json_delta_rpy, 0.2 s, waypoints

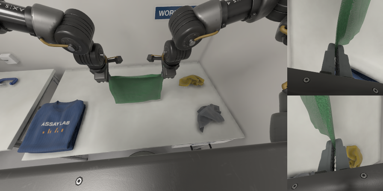R 533 -149 1093, 41 0 -91, 91 0 41, 5. L 535 145 1093, 41 0 -91, -91 0 -41, 4. Base. Head -5 55. Camera 123 -6 1490, 57 -5 -82, -9 -100 0

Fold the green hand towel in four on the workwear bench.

{"right": {"position": {"x": -0.8, "y": 0.1, "z": -21.2}, "rotation": {"roll": 0.0, "pitch": 0.0, "yaw": 0.1}}, "left": {"position": {"x": -0.8, "y": 0.1, "z": -21.2}, "rotation": {"roll": 0.0, "pitch": 0.0, "yaw": 0.1}, "grip": 0.00}, "head": {"pan": 0.2, "tilt": 0.0}}
